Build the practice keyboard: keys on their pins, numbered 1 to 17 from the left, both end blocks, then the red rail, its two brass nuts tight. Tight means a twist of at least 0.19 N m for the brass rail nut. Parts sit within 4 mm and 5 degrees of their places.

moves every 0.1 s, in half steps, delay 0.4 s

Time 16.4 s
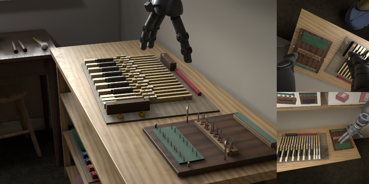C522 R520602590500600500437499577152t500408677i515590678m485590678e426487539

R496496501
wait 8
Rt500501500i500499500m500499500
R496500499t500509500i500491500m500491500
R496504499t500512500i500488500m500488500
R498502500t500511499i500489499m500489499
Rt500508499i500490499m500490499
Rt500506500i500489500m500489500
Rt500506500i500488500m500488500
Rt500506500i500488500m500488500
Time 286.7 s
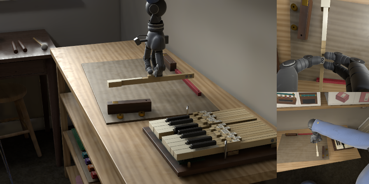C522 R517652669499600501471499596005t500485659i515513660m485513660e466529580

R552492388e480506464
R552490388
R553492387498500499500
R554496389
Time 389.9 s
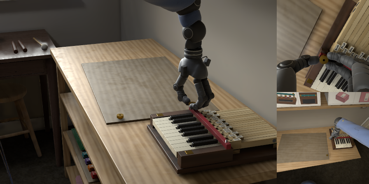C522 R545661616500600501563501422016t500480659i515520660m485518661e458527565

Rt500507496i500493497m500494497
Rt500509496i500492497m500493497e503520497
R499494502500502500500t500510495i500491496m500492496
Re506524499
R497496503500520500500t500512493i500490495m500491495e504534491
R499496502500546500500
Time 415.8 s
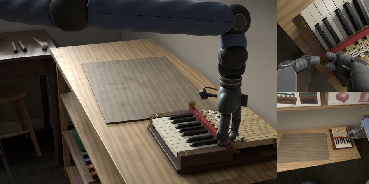C522 R563661550500600501546499589011t500482658i515515658m485515658e455560551

R495498505498592500500
R495498505498592500500e512508515
R495498503500592500500
R495498503500592500500e510506514
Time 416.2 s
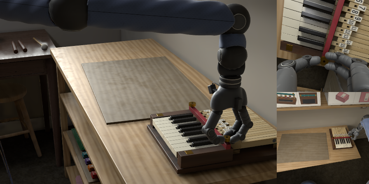C522 R563661550500600501593500537011t500483657i515516658m485516659e455560551

R495498503500592500500
R497498503500588500500t500505497i500496499m500495498e512504515
R496498501500574500500t500501500i500499500m500499500
R494498501498554500500t500499500i500501500m500501500
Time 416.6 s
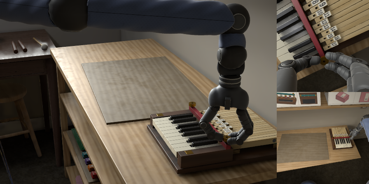C522 R563661551500600501595500467011t500483657i515516658m485516659e455561551

R494498501500526500500t500498500i500502500m500502500
R494498501500496500500t500496500i500503500m500503500
R494496500500466500500t500493501i500505500m500506500e510496514
R496496501500440500500t500493501i500506500m500507500
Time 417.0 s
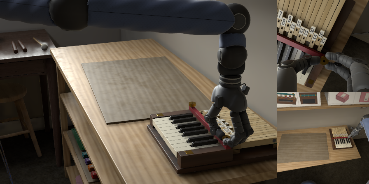C522 R563661551500600501556501417012t500482658i515516659m485516660e455560551

R496496501501418498500t500494501i500506501m500507501
R496496501502406500500t500496501i500502501
R496496499500404500500t500499501m500501501
R499494502500404498500t500501500i500499500m500499500e510490516
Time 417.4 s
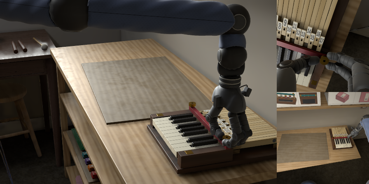C522 R563661551499600501555501417019t500478658i515521659m485519659e455560551

R498494500500404498500i500499500
R496494501500402500500
R496494501500402500500t500501500
R498496500500404500500e513492519
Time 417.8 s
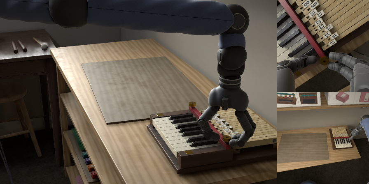C522 R563661551500600501595501470030t500473659i515525660m485525660e455558551

R498496499500404500500
R498494500500402500500
R496496501500404500500i500496499e514492521
R492498500500404500500i500491497
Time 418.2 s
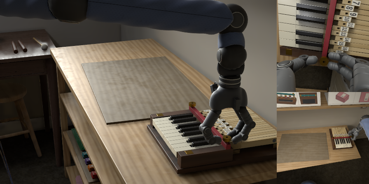C522 R563661550500600501590500543028t500474659i515524660m485524660e455555551

R485498500498400500500i500488496
R481498499498396500500i500485495
R486496495500396500500i500485495e508488516
R488498493500394500500i500484494e509484518
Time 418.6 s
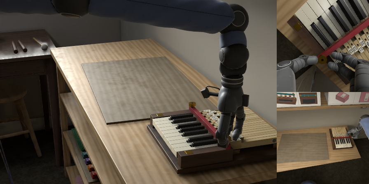C522 R565661551500600501538499593032t500474659i515533663m485524660e456550554

R493496498500394498500i500494497e511486520
R498496499500396498500i500496499
R499498496500398500500
R500500494500398500500i500490497
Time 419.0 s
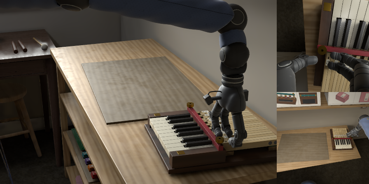C522 R564661551500600501464499593028t500475659i515524660m485524660e456546555

R503500495500400498500i500484495
R506500499500402498500i500480494
R505496505500404500500i500478493
R505494505500406500500i500477492
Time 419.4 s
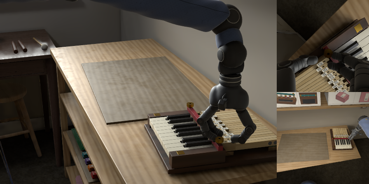C522 R563660551500600501408499539032t500475659i515533662m485524660e456541557

R507496502502406500500i500477491m500495499
R509496502502406500500i500476490m500494499
R509496504501406498500t500502500i500496498m500498499
R505494511500406498500i500510502
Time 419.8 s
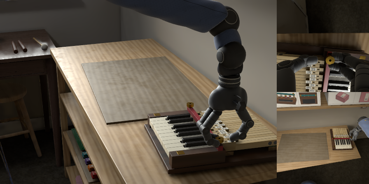C522 R562661550499600500409499459034t500475659i515532663m485529661e456538558

R500492508500408500500t500502500i500519506m500497498
R501492506500420500500t500497499i500498499m500503500e510526508
R505494505501432498500t500500498i500488496m500500499e511536503
R505496503500458500500t500504497i500485495m500496499
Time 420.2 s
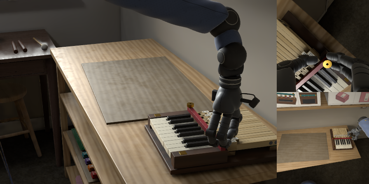C522 R562661550500600501450501413027t500475659i515518658m485532662e456538558

Rt500509496i500489496m500492498
R495492503500498500500
Rt500506499i500495499m500493496
Rt500504499i500495499m500492495
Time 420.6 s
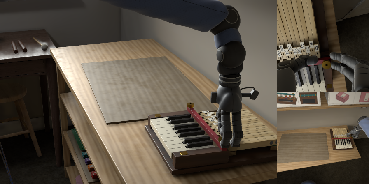C522 R563661551500600501509501400033t500475658i515526660m485534662e456540556

Rt500503500i500496500
Rt500498501i500501501m500496498
Rt500490503i500511503m500499500
Rt500484504i500517503m500501501
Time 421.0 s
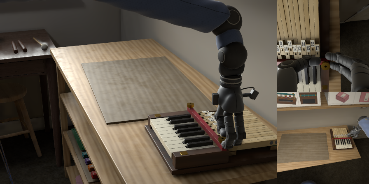C522 R563661551500600501516501401017t500484654i515515657m485530661e456540556

Rt500487503m500501501
Rm500501501
hold
Rm500499500
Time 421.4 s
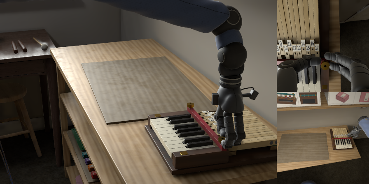C522 R563661551500600501516501401017t500482655i515515658m485528659e456540556

hold
hold
hold
R496496499m500498499e508520506
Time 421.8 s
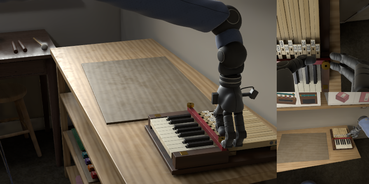C522 R563661551500600501516501401038t500469658i515529660m485531661e456540556

R493496498e507526502
R486498495e504522499
R482496494e498520492
R483494492e499514494
R483494492m500501500
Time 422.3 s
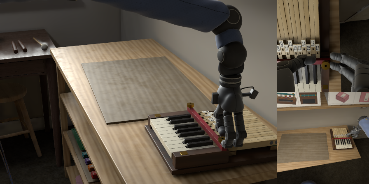C522 R563661551500600501516501401038t500469658i515529660m485530660e456541555

R486494493
R489496497
hold
hold
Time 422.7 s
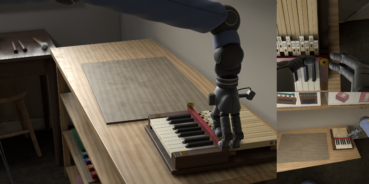C522 R560661549500600501516501401037t500469658i515529660m485529660e453542552

R496494501500498500500t500503500i500497500m500497500
Rt500505500i500495500m500495500
hold
Rt500503500i500496500m500495500
Rt500502500i500496500m500495500
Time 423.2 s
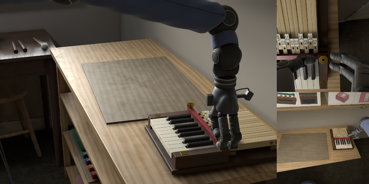C522 R559661548500600501516501401038t500469658i515529660m485530660e452542550

Rt500502500
Rt500499500i500501500m500501500
Rt500502499i500498500m500498500
Rt500502500i500499500m500499500
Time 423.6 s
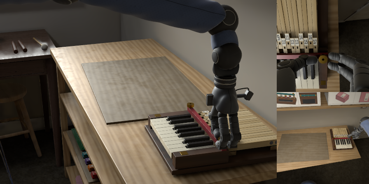C522 R559660548500600501516501401027t500474659i515523660m485524660e452542550

Rt500503499i500498499m500498499
Rt500501500i500500501m500500501
Ri500500501m500500501
hold
hold
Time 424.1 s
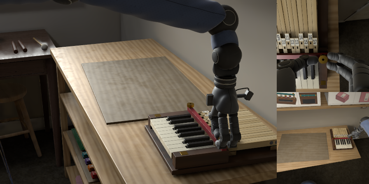C522 R559660548500600501516501401023t500476658i515521660m485521660e452542550

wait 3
R499496504
R501496506t500504501i500495500m500495500
hold
Rt500505500i500495499m500494499
Rt500499500i500499500m500494500
Rt500501499i500498499m500498499
Rt500505496i500494497m500496497
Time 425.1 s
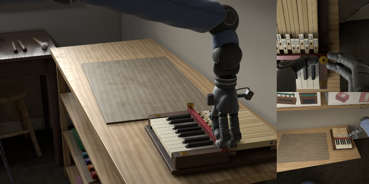C522 R559660549500600501516501401017t500479659i515519660m485519661e453542551

Rt500508496i500493497m500496497
Ri500494497
Rt500507497i500494498m500495498
R496496501500502500500
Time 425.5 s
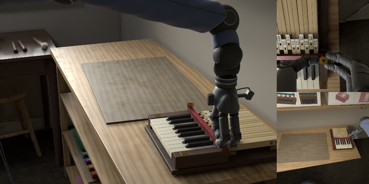C522 R559660549500600501516501401014t500480659i515517660m485515661e453542551

Ri500493497
hold
R496496501500502500500
hold
Rt500508496m500494497
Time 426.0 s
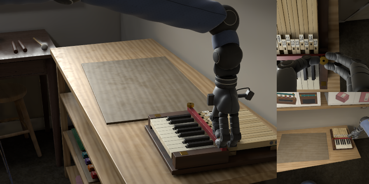C522 R559661549500600501516501401012t500481658i515516660m485515660e453542551

hold
hold
Ri500493497
Rm500493497
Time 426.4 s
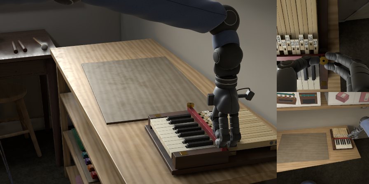C522 R559661549500600501515501401012t500481658i515516660m485515660e453542551

Rt500509496
Ri500492496
R496496501500506500500t500509495
R496496501500528500500
R496496501500552500500
R498496500500576500500
R498496500500594500500t500510495i500491496m500493496
R496498501500600500500
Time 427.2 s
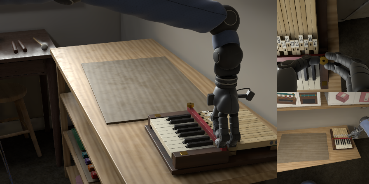C522 R559661549499600501510501401011t500482658i515516660m485515660e453542551

R496496501500602500500
R496496501500600500500
R496498501500598500500
R494496500500596500500e511518512
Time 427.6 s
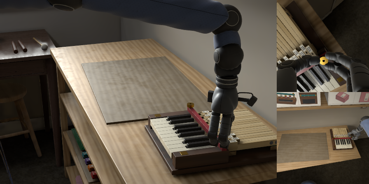C522 R560661549500600501451501413011t500482658i515515660m485514660e453546550

R494498500500596500500
R494498500498596500500
R494496500499598502500
R494498501500596500500
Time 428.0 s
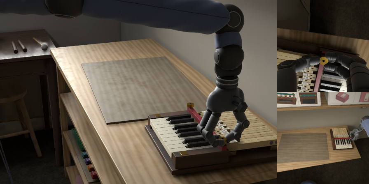C522 R560661548500600501404500471011t500482658i515515660m485514659e453551549

R492498502500596500500
R492498500500598500500
R492498502498596500500
R492498502498596500500e509516510
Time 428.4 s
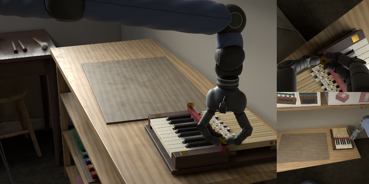C522 R560661548499600501410499544011t500481658i515515660m485514659e453554549

R492498502500598500500e509516512
R490498502500596500500e507518511
R490498502500594500500
R490496502500592500500
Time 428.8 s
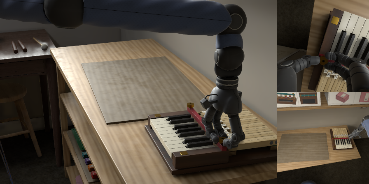C522 R560660548500600501464499593011t500481658i515514660m485514659e452558548

R493498504500592500500
R493498504498592500500e510504514
R493498504498592500500e511498512
R493498504500592500500e507502511
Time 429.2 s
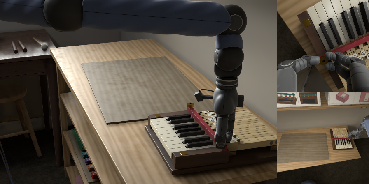C522 R560660548500600501536499593010t500482658i515514660m485515659e452560547

R493498504500592500500e508508508
R493496504498592500500e509510512
R495498503498592500500e511506512
R495496505500592500500
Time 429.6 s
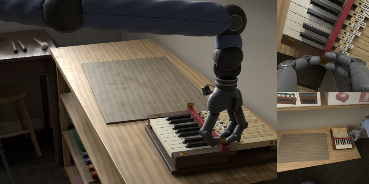C522 R559660548500600501588500547010t500482658i515515660m485515659e452560547

R495498503500590500500e509508512
R495498503500592500500
R495496503498588500500
R497496503498576500500e513486517
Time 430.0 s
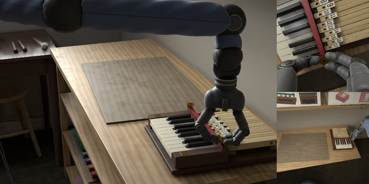C522 R559660548500600501598501478010t500483658i515515660m485515659e452560547

R497496503500558500500e513476519
R494496501500530500500
R494496501
hold
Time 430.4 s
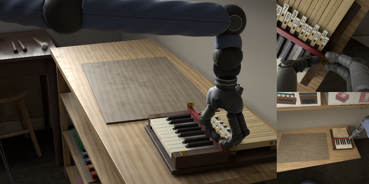C522 R560661549500600501562501422010t500483658i515515660m485515659e452561547

hold
Rt500506497i500494497m500495498e509502512
R496498499t500501499i500498499m500499499
R496498499500496500500t500499500i500501500m500501500e510494514
R494496501500492500500t500498500i500502500m500503500e510492514
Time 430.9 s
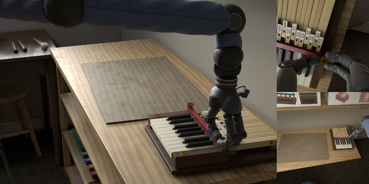C522 R560661549499600501545501411010t500482658i515515660m485515659e452557548

R494496501500472498500t500497500i500504500m500504500e509498512
R496496499501446498500t500495500i500506500m500506500
R496496499502424500500t500493500i500508500m500507500
R496494501500410500500t500495500
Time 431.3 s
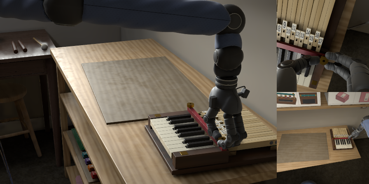C522 R560661549499600501546501411013t500481658i515516660m485516659e452555548

R499496502500404498500t500498500i500503500e513490517
R499496502501402498500
R496494501500408500500i500499500
R496496499500416500500
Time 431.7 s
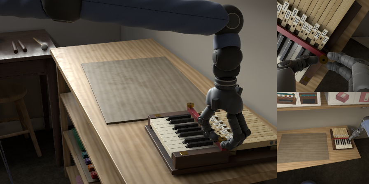C522 R559661548499600502575501434024t500476658i515523660m485522659e452553547

R498494500500416500500
R498494499500410500500
R498496500500406498500e510492516
R498496500501402498500
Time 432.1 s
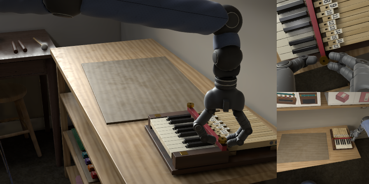C522 R559661548500600501600500501029t500473658i515526660m485525659e452550548

R498494500502400500500e514486523
R498494500500398500500
R500494502500398498500
R500496502500400498500
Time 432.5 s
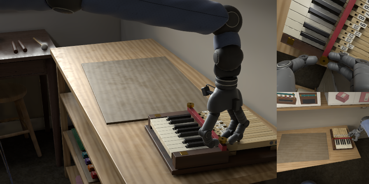C522 R559661548500600501576500565029t500473658i515525660m485525659e452547549

R498496500500400498500e514486523
R499494502500402498500
R497494503500406500500
R497496503500408500500
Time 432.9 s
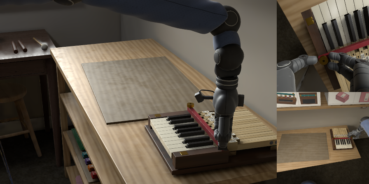C522 R560661548500600502509498600029t500473658i515525660m485525659e453542551

R499496502500408498500
R499496502500408498500
R497496503500408500500
R497496503500410500500
